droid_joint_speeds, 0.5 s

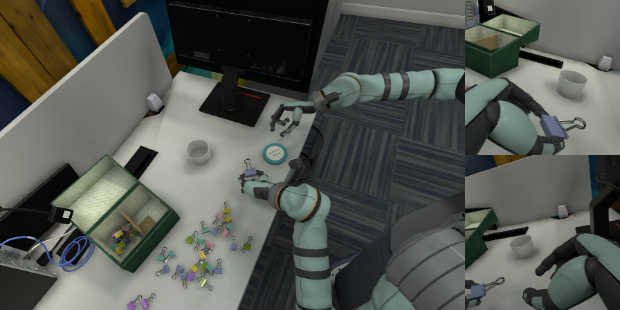R joints 80 12 -66 65 -92 29 -150, 517 243 109, -44 74 -51, 86 51 0, 10, tips 13 24 104, 14 56 104, 5 36 61. L joints -5 26 -1 139 6 -88 142, 441 359 64, 81 -15 -57, -17 -99 2, 15, tips 13 -20 104, 13 -57 106, 6 -37 54. Torso joints 167. Camera 111 457 676, 55 -10 -83, -33 -94 -11

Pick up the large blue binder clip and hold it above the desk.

[0.01, 0.02, 0.01, 0.01, 0.00, 0.01, 0.00, 0.83, 0.000, -0.013, 0.003, -0.002, 0.008, 0.002, 0.000, 0.002, 0.003, -0.08, 0.58, 0.09, -0.05, 0.47, 0.68, -0.31, 1.00, 0.000, -0.005, -0.002, 0.001, 0.006, -0.002, 0.000, 0.000, -0.003, -0.001]
